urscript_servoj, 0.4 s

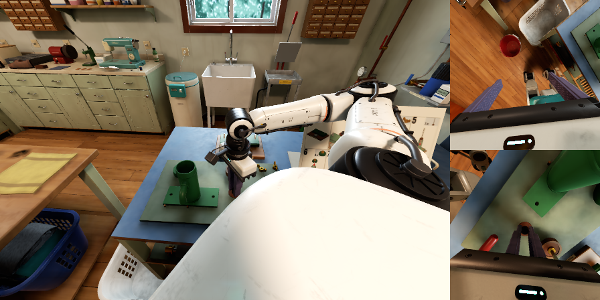R joints 100 93 -112 135 -98 82 -23, 287 -365 32, 0 0 -100, 91 -42 0, 18. L joints 119 43 -82 115 122 -105 78, 338 158 288, 0 0 -100, 0 -100 0, 128. Torso joints 376. Base. Head -55 40. Camera 119 -69 495, 44 -62 -65, -82 -58 0
servoj([1.7482, 1.6189, -1.9482, 2.3478, -1.7138, 1.4336, -0.4016]) # right
rq_move(218) # right
servoj([2.0766, 0.7431, -1.4336, 2.0002, 2.1260, -1.8271, 1.3602]) # left
rq_move(0) # left
set_torso([0.376])
set_base([0.000, 0.000, 0.0000])
set_head([-0.9574, 0.7010])

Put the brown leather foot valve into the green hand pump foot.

servoj([1.9641, 1.6745, -1.9104, 2.3524, -1.5587, 1.6343, -0.4565]) # right
rq_move(255) # right
set_base([0.000, 0.000, -0.0002])
